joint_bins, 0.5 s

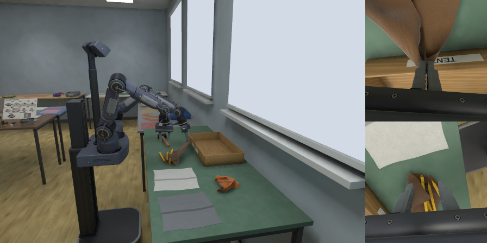R joints 11 19 9 106 -21 56 -66, 433 -248 202, 2 10 -99, -97 24 0, 42. L joints -31 63 -10 63 -18 48 23, 627 -46 136, 29 -5 -96, 20 98 1, 2. Torso joints 594. Base. Camera 312 -1622 688, 17 95 -25, 99 -17 0

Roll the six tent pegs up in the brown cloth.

128 128 128 128 128 128 128 97 119 114 124 146 126 122 137 13 128 128 128 128
